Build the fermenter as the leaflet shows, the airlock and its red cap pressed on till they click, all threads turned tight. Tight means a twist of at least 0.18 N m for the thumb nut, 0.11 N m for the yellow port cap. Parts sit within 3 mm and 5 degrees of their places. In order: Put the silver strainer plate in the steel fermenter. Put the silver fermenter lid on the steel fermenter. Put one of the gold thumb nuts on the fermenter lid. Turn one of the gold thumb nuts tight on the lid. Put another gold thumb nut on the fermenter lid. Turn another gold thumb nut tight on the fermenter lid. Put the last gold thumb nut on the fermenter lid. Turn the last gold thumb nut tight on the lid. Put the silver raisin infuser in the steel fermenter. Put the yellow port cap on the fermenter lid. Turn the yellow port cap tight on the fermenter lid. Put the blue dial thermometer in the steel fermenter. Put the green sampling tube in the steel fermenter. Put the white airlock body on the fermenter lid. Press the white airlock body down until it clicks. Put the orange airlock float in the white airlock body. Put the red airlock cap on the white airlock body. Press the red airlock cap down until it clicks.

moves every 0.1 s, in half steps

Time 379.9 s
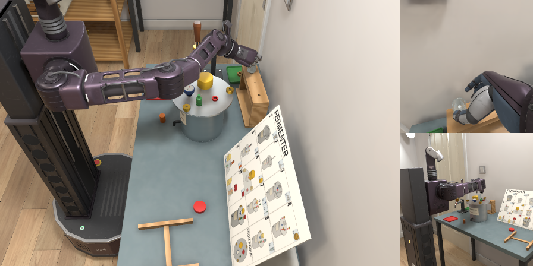C550 R549689505534571562588500452030t513510604i513569606m505537562r492534555l482533550e477656432

hold
hold
R498500501
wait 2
R503516505
R504534509
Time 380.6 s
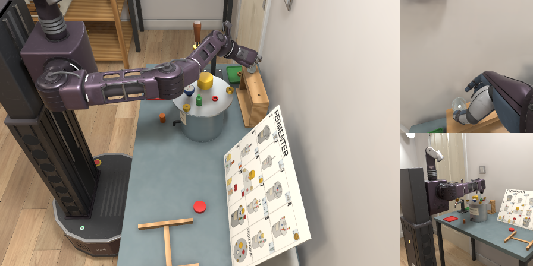C550 R549691505534570562588500452030t513510604i513569606m505537562r492534555l482533550e477657432

R504544513
R503540512500502500500
R503530510
R502524508
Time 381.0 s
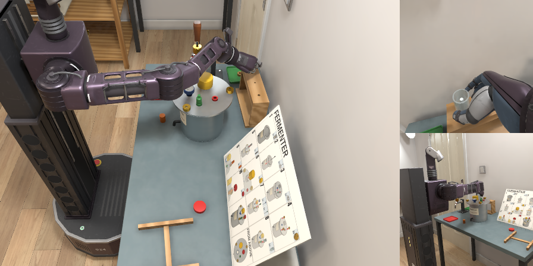C550 R551699507534571562587500451030t513510604i513569606m505537562r492534555l482533550e476662436

R500512504
hold
hold
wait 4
R497498499
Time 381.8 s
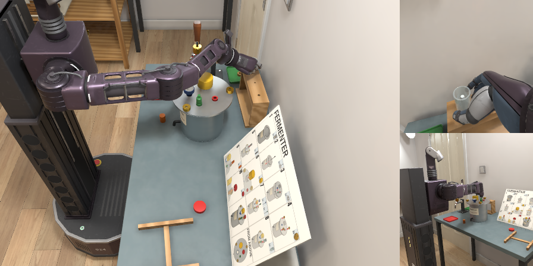C550 R551700508535571562587500451030t513510604i513569606m505537562r492534555l482533550e476663437

hold
hold
hold
Rt500506500i500495500
hold
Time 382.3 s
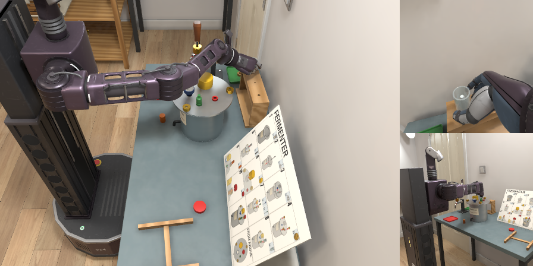C550 R551700508535571562587500451029t513511604i513568606m505537562r492534555l482533550e476663437

hold
Rt500504500i500494500
Rt500504500i500494500
Ri500494500
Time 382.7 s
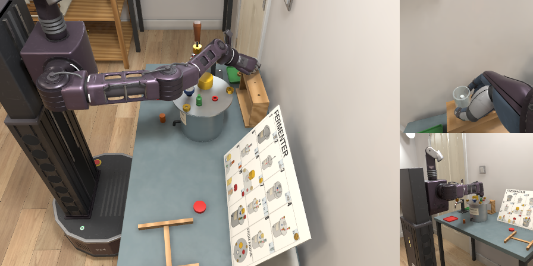C550 R551700508535571562587500451020t513517604i513561606m505537562r492534555l482533550e476663437

Rt500499500i500498500
Rt500505499i501494498
Rt500510498i501489497m500500497r500500498l501500498
Rt500515497i501487496
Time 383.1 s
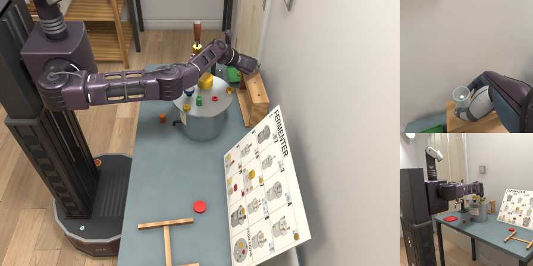C550 R551700508535571562587500451018t513517604i513559605m505537561r492534554l482533549e476663437

Rt501514497i501488497r500500497
Rt501514497i501487497m500500497l501500498
Rr500500498
Ri502487497m500500497r500500498l500500498
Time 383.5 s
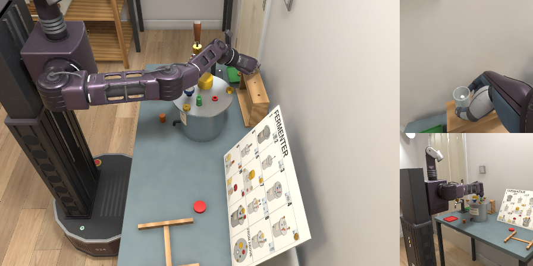C550 R551700508535571562587500451017t513518604i512559605m505537557r492534552l483533547e476663437

hold
Rm500500497r500500498l500500498
R498488501
R498466501m500500498r500500498l500501498
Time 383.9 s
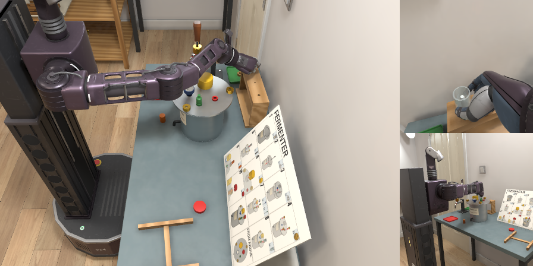C550 R551699508534571562587500451017t513518604i513559605m505537554r492534550l482533545e476662437

R495442494
R486424485m500501499r500501498
R470426461
R451444435
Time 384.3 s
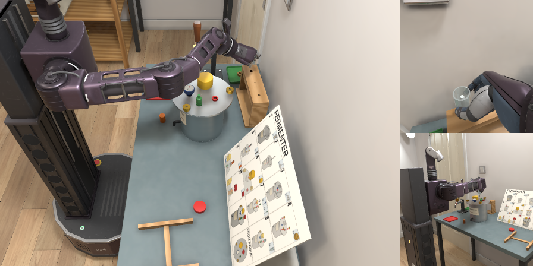C550 R547686503535570562587500451018t513518604i513559605m505538553r492535548l482534544e477655431

R436462415
R431470409
R431472409
R430472407
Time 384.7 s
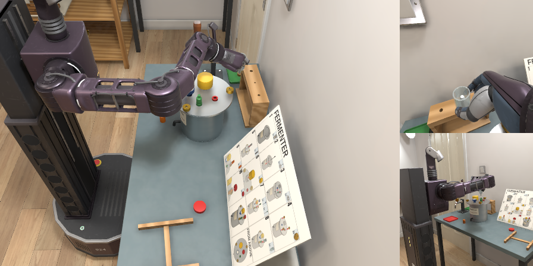C550 R534680485535570562587500451018t513518604i513559605m505538553r492535548l482534544e476649408

R431472409e470474397
R432474411e463472400
R435476416e457470407
R437482422e453468416
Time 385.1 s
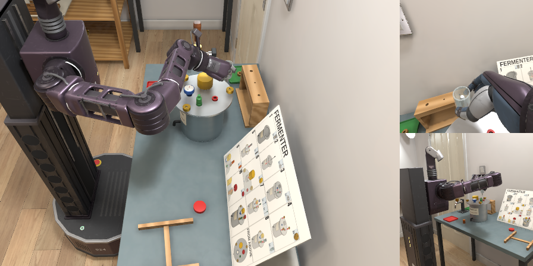C550 R522674467535570562587499451018t513518604i513559605m505538553r492535548l482534544e469644388

R447492432e455476431
R455506444
R468518462
R481526478
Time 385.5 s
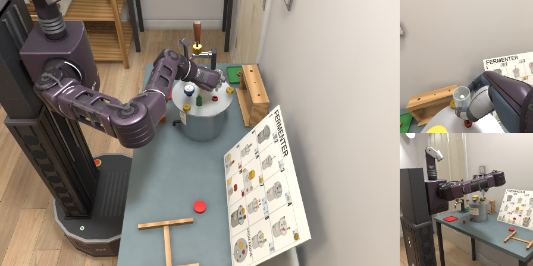C550 R514675457535570562587500451018t513518604i513559605m505538553r492535548l482534544e462642377

R492524493
R497514499
R498504501
hold
hold
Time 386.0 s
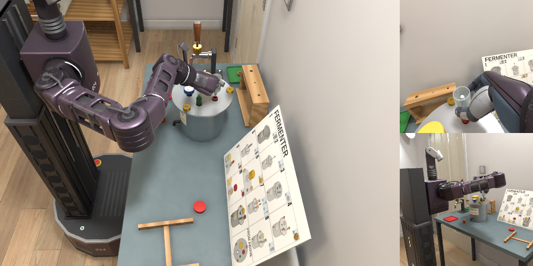C550 R513679456535570562587500451018t513518604i513559605m505538553r492535548l482534544e461644375

hold
R499500503
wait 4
R497502504
R497506504
R497510504
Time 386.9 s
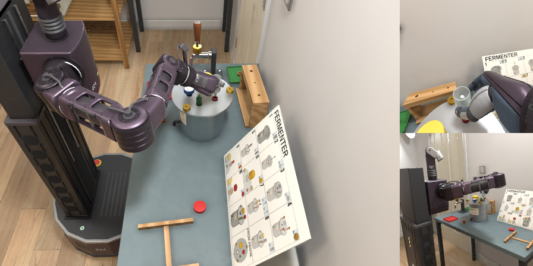C550 R513679456535570562587500451018t513518604i513559605m505538553r492535548l482534544e461644375

R499510503
R499508503
R499508503
R496508502
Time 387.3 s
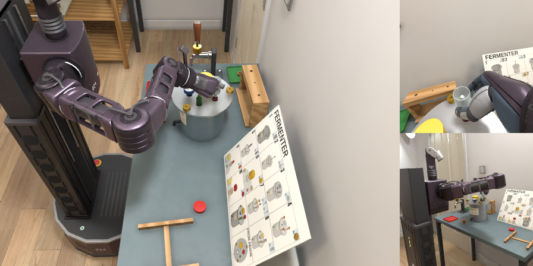C550 R513682456535570562587500451018t513518604i513559605m505538553r492535548l482534544e462646376

R496510502
R498510501
R499512503
R499512503t502514497m500500499r500501499l500501499
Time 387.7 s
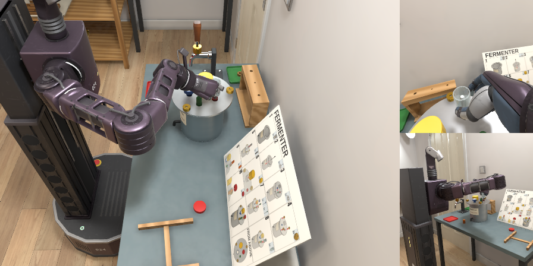C550 R513684456535570562587500451018t513518604i513559605m505538553r492535548l482534544e462647376

R499512503
R498510501
R498510501
R498510501
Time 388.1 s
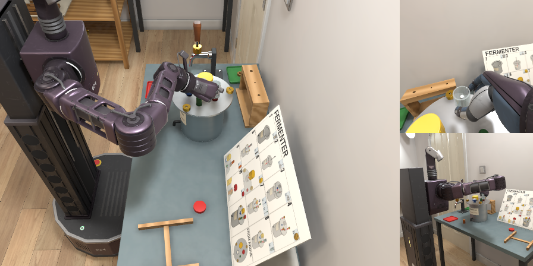C550 R513686456535570562587500451018t513518604i513559605m505538552r492536547l482535543e462649376

R499512503
R499512503
R499510503
R498506501
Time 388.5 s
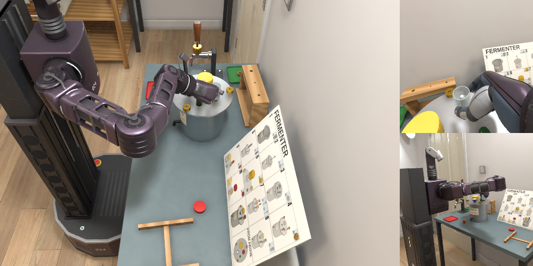C550 R513688456535570562587500451018t514518604i513559605m505538552r492536547l482535543e463650376

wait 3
Rt500507499i500494499
Rt499500500i500499500
Rt500498500i500502500
Rt500496500i500504500
Rt500492500i500509500m500499502r500500501l500500501
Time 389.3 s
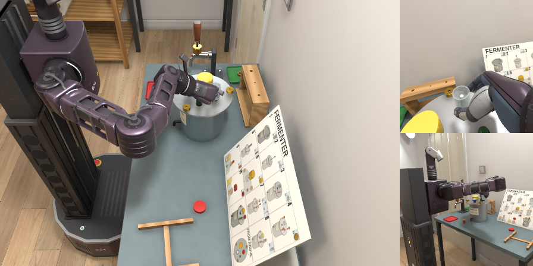C550 R513689456535570562587500451021t514516604i513561605m505538552r492536547l482535543e463650376

Rt499493500m500499506r500498503l501498502
Rt499496500m500499507r500499505l500498504
Rm500500507l500499503
R496492502r500500502l500500502
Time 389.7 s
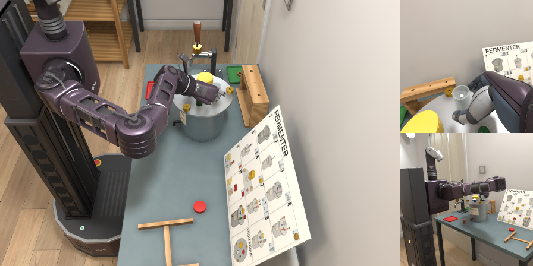C550 R513689456535570562587500451030t513509604i513569605m505536559r492534551l482533546e463651376

R495480498m500500503r500500502l500501503
R494466492
R492456488l500500501
R490454489r500500502l500500501
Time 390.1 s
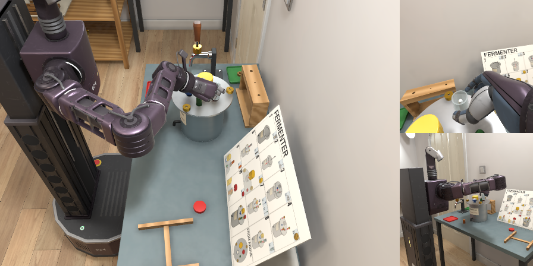C550 R512683455535570562587500451030t513510604i513569605m505536562r492534553l482534549e461648374

R491456491
R492466493500498500500
R496472495r500500501l501499501e488480488
R496482497
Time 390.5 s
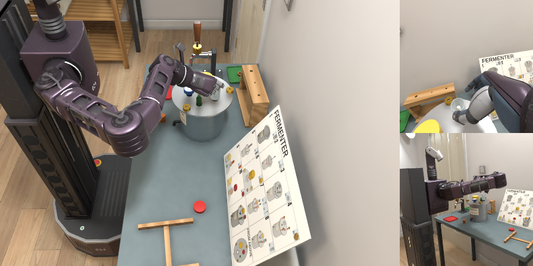C550 R511676453534570562588500452030t513510604i513569605m505536562r492534555l482533549e458644372

R497490499
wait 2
R499498503
hold
Rt513507501i500509499m500500505r500500501
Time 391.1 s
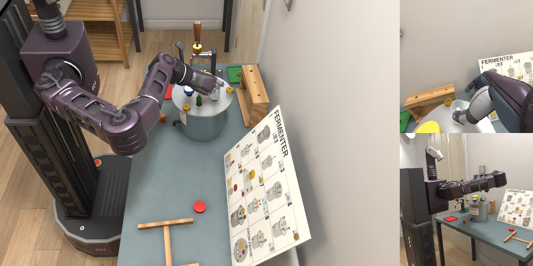C550 R511675452534570562588500452030t513510604i513569605m505536562r492534555l482533550e458642371

Rt534524495i502524495m498508526r500498512l500499503
Rt545543482i505538487m497544543r497519539l497506524
Rt533557467i507537483m498581526r492562541l489533537
Rt500560461i507526484m499582501r493588513l482564522
